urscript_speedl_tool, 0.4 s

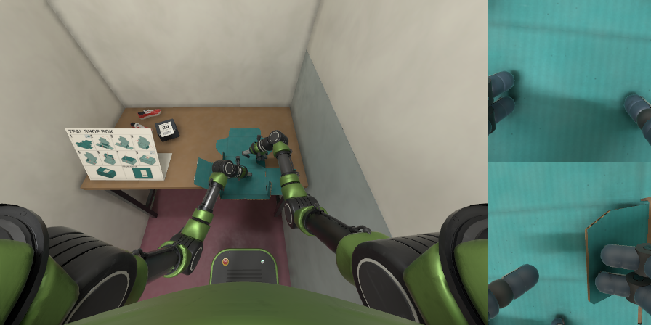R 55 800 551, -15 97 19, 99 15 3, 43, tips 0 -32 130, 12 31 130, -12 26 131. L -29 836 452, -4 94 34, 100 4 1, 92, tips 0 56 145, 12 -53 147, -12 -54 146. Base. Head 0 57. Camera 857, 0 84 54, 100 0 0

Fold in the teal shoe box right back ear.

speedl(in_tool([-0.012, -0.010, 0.064, -0.02, -0.01, 0.00]), a=5) # right
rq_move(160) # right
set_thumb([0.000, 0.000, 0.000]) # right
set_index([0.000, 0.000, 0.000]) # right
set_middle([0.000, 0.011, -0.001]) # right
speedl(in_tool([0.000, 0.000, 0.000, 0.00, 0.00, 0.00]), a=5) # left
rq_move(100) # left
set_thumb([0.000, -0.005, -0.001]) # left
set_index([0.000, 0.000, 0.000]) # left
set_middle([0.000, 0.000, 0.000]) # left
set_base([0.000, 0.000, 0.000])
set_head([0.00, 0.00])
